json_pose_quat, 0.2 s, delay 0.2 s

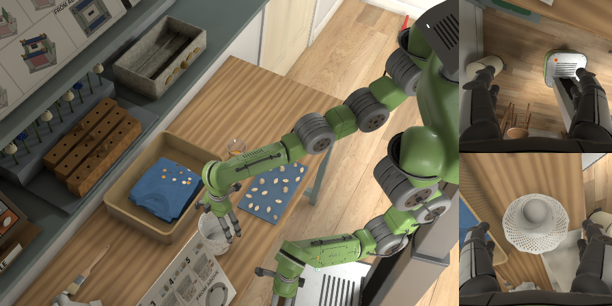R 548 157 159, 0 0 -100, -83 56 0, 126, tips 18 -81 142, 18 82 142, -18 82 142, -18 -82 142. L 295 352 160, 0 0 -100, 0 -100 0, 126, tips 18 74 147, 18 -74 147, -18 -74 147, -18 74 147. Base. Camera 333 990 1606, 14 -60 -78, -97 -26 3
{"right": {"position": [0.548, 0.157, 0.159], "rotation": [0.001, 0.469, -0.883, -0.001], "gripper": 0.126, "thumb": [0.018, -0.081, 0.142], "index": [0.018, 0.082, 0.142], "middle": [-0.018, 0.082, 0.142], "ring": [-0.018, -0.082, 0.142]}, "left": {"position": [0.295, 0.352, 0.160], "rotation": [0.000, 1.000, 0.000, -0.001], "gripper": 0.126, "thumb": [0.018, 0.074, 0.147], "index": [0.018, -0.074, 0.147], "middle": [-0.018, -0.074, 0.147], "ring": [-0.018, 0.074, 0.147]}, "base": [0.000, 0.000, 0.000]}

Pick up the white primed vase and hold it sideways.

{"right": {"position": [0.548, 0.158, 0.131], "thumb": [0.018, -0.075, 0.145], "index": [0.018, 0.073, 0.146], "middle": [-0.018, 0.073, 0.146], "ring": [-0.018, -0.073, 0.146]}, "left": {"rotation": [0.000, 1.000, 0.000, 0.000]}}
